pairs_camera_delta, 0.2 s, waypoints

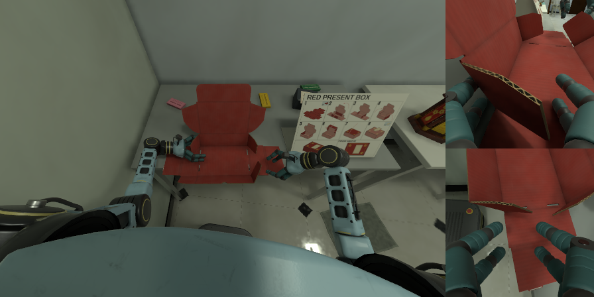R 208 74 626, -58 21 79, 15 -92 36, 40, tips 19 -28 131, 19 28 131, -19 28 131, -19 -28 131. L -107 1 737, 94 3 35, 18 82 -54, 89, tips 19 53 131, 19 -53 131, -19 -53 131, -19 53 131. Base. Head 8 58. Camera 1432, 0 -53 -85

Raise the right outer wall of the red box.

R: position x=+1 y=+3 z=+2 rotation rx=+1.7 ry=-0.3 rz=-0.1 grip=+1 thumb thumb_x=+0 thumb_y=-1 thumb_z=+0 index index_x=+0 index_y=+2 index_z=+0 middle middle_x=+0 middle_y=+2 middle_z=+0 ring ring_x=+0 ring_y=-2 ring_z=+0 | L: position x=+1 y=+6 z=+6 rotation rx=+1.7 ry=-0.6 rz=+0.6 grip=-15 thumb thumb_x=+0 thumb_y=-1 thumb_z=+0 index index_x=+0 index_y=+6 index_z=+1 middle middle_x=+0 middle_y=+0 middle_z=+0 ring ring_x=+0 ring_y=-4 ring_z=+1 | base forward=+0 left=+0 turn_left=+0.0
